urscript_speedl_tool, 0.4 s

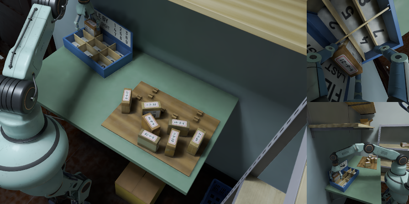R -295 933 1278, 0 100 0, -97 0 25, 98, tips 0 -62 147, 45 26 146, -48 29 146. Base. Camera 1047, 6 78 63, 100 -8 0

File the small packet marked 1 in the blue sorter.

speedl(in_tool([0.000, 0.001, 0.053, 0.00, 0.00, 0.00]), a=5)
rq_move(86)
set_thumb([0.000, 0.000, 0.000])
set_index([0.000, 0.000, 0.000])
set_middle([0.000, 0.000, 0.000])
set_base([0.000, 0.000, 0.000])
